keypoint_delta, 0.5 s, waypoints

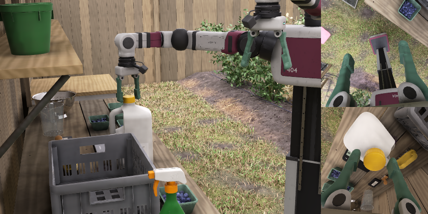R -134 383 1654, 0 100 0, -81 0 -59, 62. L 272 186 1149, 0 100 0, -86 0 51, 100. Camera 656, -1 25 97, 100 3 0

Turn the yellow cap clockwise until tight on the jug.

R500500500469501488532501512 L500500500
